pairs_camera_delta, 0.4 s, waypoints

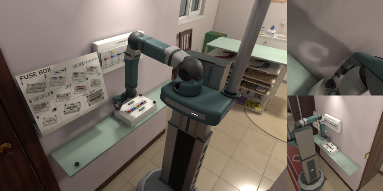R -201 93 1378, -11 78 62, -75 -47 46, 10, tips 15 28 124, 15 62 125, 6 45 63. Base. Camera 936, 3 -83 -56

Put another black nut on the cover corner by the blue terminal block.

position x=+1 y=+2 z=+2 rotation rx=-4.6 ry=+3.5 rz=+5.3 grip=-10 thumb thumb_x=+3 thumb_y=+14 thumb_z=-4 index index_x=+2 index_y=-12 index_z=-4 middle middle_x=+0 middle_y=+0 middle_z=+0
